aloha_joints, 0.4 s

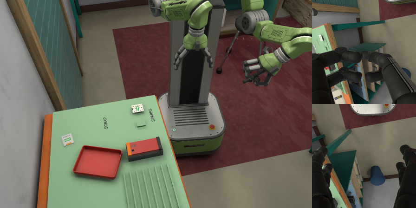R joints -23 -51 79 90 107 162 40, 324 -93 951, 0 0 -100, 0 100 0, 126, tips 18 -74 147, 18 74 147, -18 74 147, -18 -74 147. L joints 12 -12 38 87 120 -165 -11, 424 112 926, -6 -64 -77, 6 76 -64, 0, tips 0 1 147, 18 -11 108, -18 -11 109, -18 11 109. Torso joints 744. Base. Camera 1207 -306 1664, -68 4 -73, 7 100 -2
[0.205, -0.206, 0.667, 1.516, 2.086, -2.880, -0.195, 0.00, 0.000, 0.001, 0.147, 0.018, -0.011, 0.108, -0.018, -0.011, 0.109, -0.018, 0.011, 0.109, -0.401, -0.894, 1.374, 1.573, 1.875, 2.832, 0.705, 1.00, 0.018, -0.074, 0.147, 0.018, 0.074, 0.147, -0.018, 0.074, 0.147, -0.018, -0.074, 0.147, 0.744, 0.000, 0.000, 0.000]

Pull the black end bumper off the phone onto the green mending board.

[0.205, -0.208, 0.671, 1.513, 2.084, -2.878, -0.197, 0.00, 0.000, 0.000, 0.147, 0.018, -0.011, 0.108, -0.018, -0.011, 0.109, -0.018, 0.011, 0.108, -0.399, -0.892, 1.375, 1.571, 1.876, 2.831, 0.703, 1.00, 0.018, -0.074, 0.147, 0.018, 0.074, 0.147, -0.018, 0.074, 0.147, -0.018, -0.074, 0.147, 0.744, 0.083, 0.076, -0.215]
